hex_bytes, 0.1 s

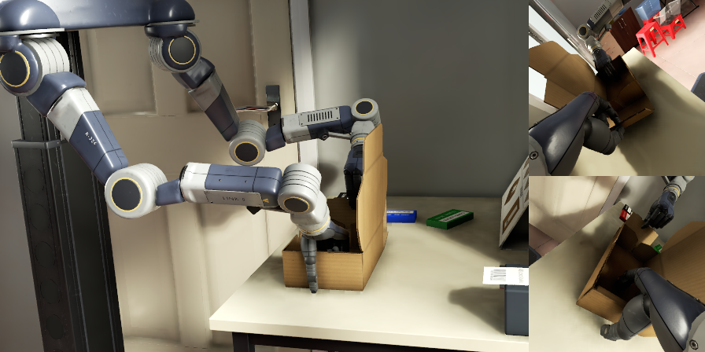R 73 483 1284, 2 100 3, 38 -4 93, 73, tips 15 3 124, 23 90 125, 6 90 125, -10 40 67, -21 39 60. L 177 425 1569, -4 98 -17, 25 18 95, 0, tips 17 -42 119, 18 -55 119, 6 -45 70, -10 -41 62, -21 -40 55. Base. Camera 498, -2 21 98, 100 7 0

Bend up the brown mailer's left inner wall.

80080080080080080033D8008008008008008008008008008008008008008008008047E9773821807800FF880380680E8008008008007FF7F48018017F17FD7FE7ED800800800
